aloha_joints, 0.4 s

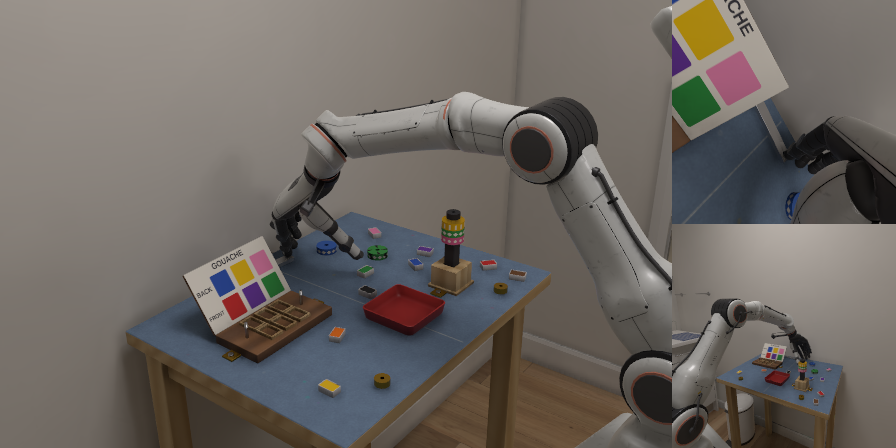R joints -9 30 77 -33 50 -21, 779 49 43, -3 -42 -91, 93 31 -18, 136, tips 21 -16 175, 29 149 177, 6 149 178, -18 150 173, -40 147 146. Torso joints 340. Camera -340 874 739, 72 -56 -42, -62 -78 -3
[-0.158, 0.529, 1.340, -0.574, 0.875, -0.374, 1.00, 0.021, -0.016, 0.175, 0.029, 0.149, 0.177, 0.006, 0.149, 0.178, -0.018, 0.150, 0.173, -0.040, 0.147, 0.146, 0.340]

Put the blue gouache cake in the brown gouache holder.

[-0.152, 0.479, 1.421, -0.574, 0.843, -0.358, 1.00, 0.021, -0.015, 0.175, 0.030, 0.148, 0.177, 0.006, 0.149, 0.178, -0.018, 0.150, 0.173, -0.040, 0.147, 0.146, 0.340]
